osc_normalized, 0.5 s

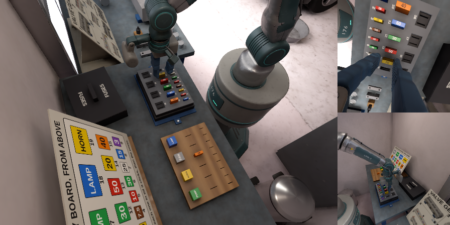R 474 5 941, 0 0 -100, 99 14 0, 34. Camera 602 475 1524, -19 -45 -88, -96 26 7

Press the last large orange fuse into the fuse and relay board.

[-0.074, 0.556, 0.073, 0.000, 0.000, 0.000, 0.25]
